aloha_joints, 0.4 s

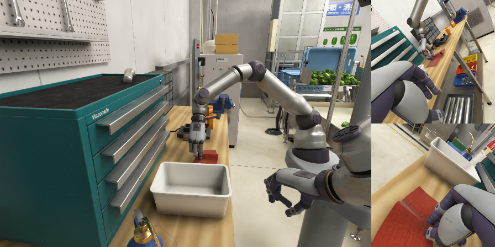R joints -8 45 75 17 47 -75, 587 -114 17, 0 -1 -100, 33 94 -1, 0, tips 15 38 137, 23 55 138, 5 55 138, -11 28 78. L joints 19 20 97 40 61 -111, 441 285 80, 11 -25 -96, -35 89 -27, 30, tips 17 -28 137, 25 -74 138, 5 -75 138, -11 -31 88. Camera 747 703 464, -12 -94 -33, -99 12 -1
[0.340, 0.358, 1.699, 0.695, 1.060, -1.939, 0.28, 0.017, -0.028, 0.137, 0.025, -0.074, 0.138, 0.005, -0.075, 0.138, -0.011, -0.031, 0.088, -0.147, 0.794, 1.317, 0.305, 0.812, -1.307, 0.00, 0.015, 0.038, 0.137, 0.023, 0.055, 0.138, 0.005, 0.055, 0.138, -0.011, 0.028, 0.078]

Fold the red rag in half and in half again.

[0.340, 0.357, 1.699, 0.696, 1.061, -1.939, 0.28, 0.017, -0.028, 0.137, 0.024, -0.074, 0.138, 0.005, -0.075, 0.138, -0.011, -0.031, 0.088, -0.169, 0.767, 1.351, 0.260, 0.781, -1.265, 0.00, 0.019, 0.066, 0.126, 0.022, 0.040, 0.131, 0.005, 0.043, 0.131, -0.011, 0.027, 0.071]
